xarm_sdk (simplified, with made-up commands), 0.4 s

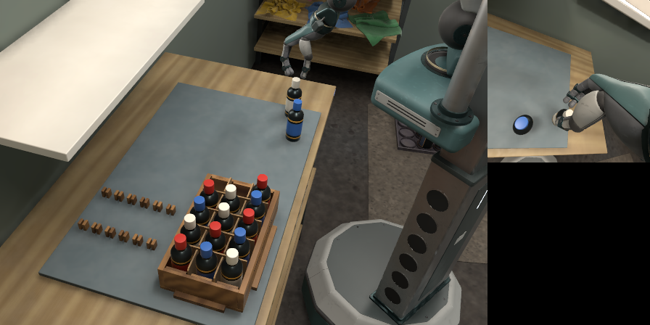R 359 227 978, -26 17 -95, 96 17 -23, 33, tips 15 23 125, 21 71 126, 4 71 126. Base. Camera -409 1058 1690, 55 -47 -69, -62 -78 4
arm.set_servo_cartesian([358.9, 227.2, 978.1, -166.4, -12.1, 97.1])
arm.set_gripper_position(291)
arm.move_thumb(14.8, 23.1, 124.6)
arm.move_index(21.5, 70.9, 126.0)
arm.move_middle(4.5, 70.9, 125.6)
base.move(0.0, 0.0, 0.0)

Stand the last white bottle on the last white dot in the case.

arm.set_servo_cartesian([374.2, 207.5, 970.8, -165.7, -11.5, 93.1])
arm.move_thumb(14.7, 23.2, 124.6)
